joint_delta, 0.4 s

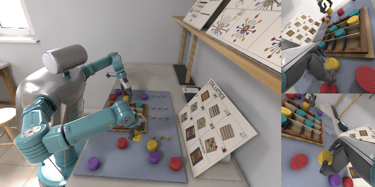R joints 134 55 -99 86 120 -67 -31, 629 -257 92, 0 0 -100, 50 87 0, 25, tips 16 19 107, 17 74 108, 6 44 67. L joints 127 56 -89 130 84 -64 36, 506 132 50, 0 0 -100, -73 68 0, 32, tips 15 -14 109, 15 -80 110, 6 -44 74. Torso joints 73. Base. Camera 690 -771 616, -8 86 -51, 100 10 1

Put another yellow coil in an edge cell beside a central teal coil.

R531413470573462583665485t500505499i501495498m500500496 L500500500499501500499501t500500500i500500500m500500500
